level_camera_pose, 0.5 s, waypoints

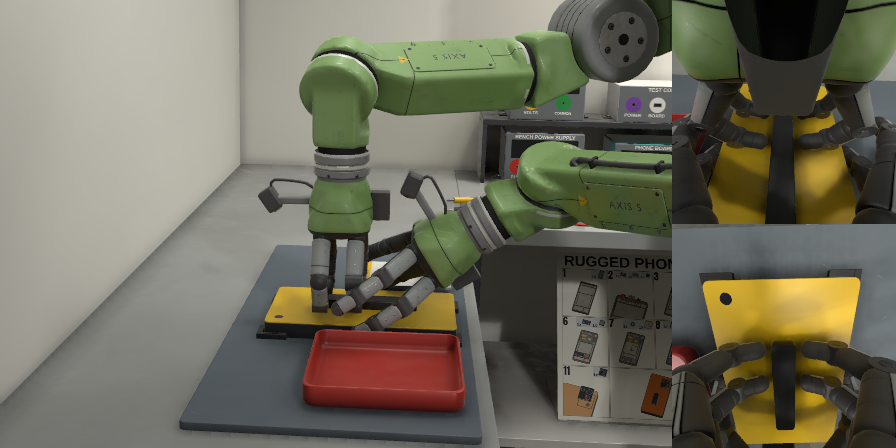R 10 356 1068, 1 100 1, 8 -1 100, 30, tips 18 -23 130, 18 23 130, -18 23 130, -18 -23 130. L 25 344 1068, -84 54 7, 8 0 100, 126, tips 18 89 138, 18 -84 141, -18 -69 142, -18 66 143. Base. Camera 379, 0 24 97, 100 -1 0
R503589517501600501508499600030t500500500i500500500m500500500r500500500 L506586517416554507508500600126t500500500i500500500m500500500r500500500 B500500500

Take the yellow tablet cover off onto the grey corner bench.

R502589517500600501508499600018t500507500i500495500m500495500r500505500 L506588517417555506508500600126t500499501m500542501r500460500
